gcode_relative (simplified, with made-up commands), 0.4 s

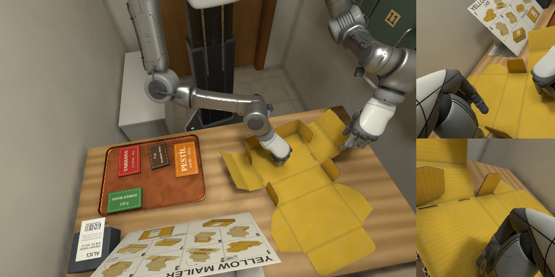R 533 39 16, -8 6 -99, 86 51 -4, 0, tips 22 47 87, 19 49 134, 7 47 80, -11 43 72. L 616 193 178, -9 -5 -100, -70 71 3, 24, tips 14 -22 134, 16 -78 136, 6 -47 81, -11 -43 71. Base. Camera 807 -281 751, -52 11 -85, 32 94 -7

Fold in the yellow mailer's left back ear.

T2 G91 G1 X37.1 Y-3.3 Z-7.4 A5.6 B4.3 C-14.0 S5.9
T2 M100 (thumb) 1.5 -13.3 -2.9
T2 M100 (index) 2.3 15.6 -3.9
T2 M100 (middle) 0.1 0.2 -3.2
T2 M100 (ring) 0.0 -0.1 -2.5
